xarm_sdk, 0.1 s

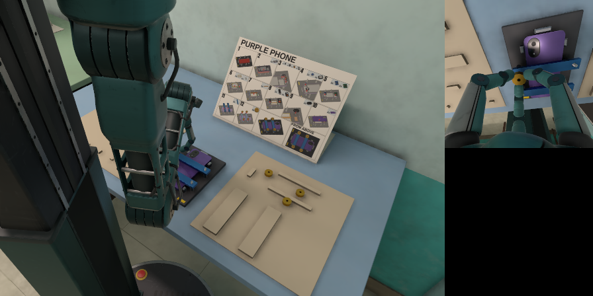R 75 307 68, 0 0 -100, 32 -95 0, 20, tips 0 -18 152, 16 9 152, -16 10 152. Base. Camera 212 -382 719, 0 73 -68, 100 5 6
arm.set_servo_cartesian([75.4, 307.3, 68.3, 180.0, -0.2, 18.8])
arm.set_gripper_position(117)
arm.move_thumb(0.0, -17.9, 151.9)
arm.move_index(16.0, 9.2, 151.7)
arm.move_middle(-16.5, 9.5, 151.5)
base.move(0.0, 0.0, 0.0)

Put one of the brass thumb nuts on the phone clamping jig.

arm.set_servo_cartesian([74.6, 306.6, 66.2, 180.0, -0.2, 18.8])
arm.set_gripper_position(34)
arm.move_thumb(0.0, -11.4, 149.5)
arm.move_index(6.9, 4.2, 147.6)
arm.move_middle(-8.2, 4.7, 147.6)
base.move(-0.1, 0.0, 0.0)
